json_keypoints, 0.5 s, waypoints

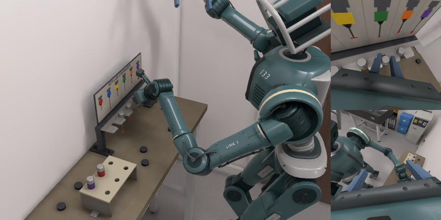R 378 -80 531, -21 77 -61, 89 41 21, 110. L 578 -61 144, 55 -55 -63, -71 -70 0, 24. Base. Camera 285 1154 982, 12 -80 -59, -99 -15 1
{"right": {"points": [402.6, -172.5, 604.2, 319.8, -106.9, 517.7, 435.3, -53.8, 545.2]}, "left": {"points": [512.9, 5.0, 219.4, 562.5, -77.0, 143.9, 594.1, -45.7, 143.7]}, "base": [0.0, 0.0, 0.000]}

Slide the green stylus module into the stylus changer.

{"right": {"points": [402.6, -172.4, 604.2, 319.7, -106.9, 517.8, 435.2, -53.7, 545.3]}, "left": {"points": [525.4, 1.8, 218.9, 583.9, -71.5, 143.4, 598.1, -57.4, 143.4]}}
